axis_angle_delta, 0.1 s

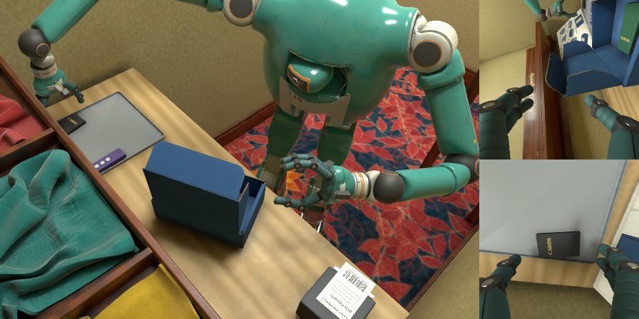R 393 -676 836, -1 -5 -100, 96 -27 1, 117, tips 0 -68 146, 12 67 147, -12 66 147. L 488 25 976, 42 -90 12, 32 3 -95, 78, tips 0 48 145, 12 -47 147, -12 -48 147. Base. Camera 997 107 1669, -59 -22 -77, -37 93 2

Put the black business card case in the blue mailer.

right position: 0.0 0.1 0.1; rotation: -0.90 -0.12 0.42 0.4; thumb: 0.0 0.1 0.0; index: 0.0 0.0 0.0; middle: 0.0 0.1 0.1
left position: 0.0 0.0 0.0; rotation: -0.97 -0.21 -0.10 0.1; gripper: 7.9; thumb: 0.0 0.0 0.0; index: 0.0 0.0 0.0; middle: 0.0 0.0 -0.1
base: 0.0 0.0 0.0
